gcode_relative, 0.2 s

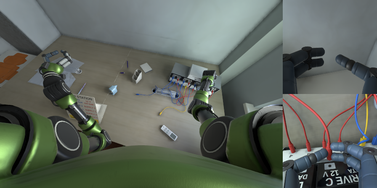R 573 -577 848, 12 7 -99, 37 92 11, 4, tips 0 -12 128, 12 10 130, -12 9 131. L 540 433 1314, 99 -9 13, 8 99 11, 20, tips 0 19 129, 12 -18 131, -12 -18 131. Base. Head 0 62. Camera 98 -1 1655, 47 0 -88, 0 -100 0

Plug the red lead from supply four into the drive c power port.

T1 G91 G1 X6.1 Y-2.9 Z0.5 A-0.1 B0.2 C0.0 S0.0
T2 G91 G1 X0.0 Y0.0 Z0.0 A0.0 B0.0 C0.0 S20.3
